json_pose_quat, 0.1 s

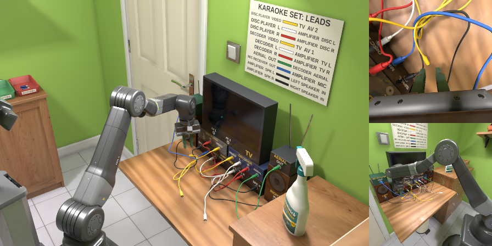R 719 85 875, 6 1 -100, -80 60 -4, 21. Base. Camera -393 -850 1822, 66 57 -49, 65 -76 -1
{"arm": {"position": [0.719, 0.085, 0.875], "rotation": [0.029, -0.446, 0.895, -0.010], "gripper": 0.021}, "base": [0.000, 0.000, 0.000]}

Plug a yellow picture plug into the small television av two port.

{"arm": {"position": [0.730, 0.099, 0.856], "rotation": [0.012, -0.515, 0.856, -0.048]}}
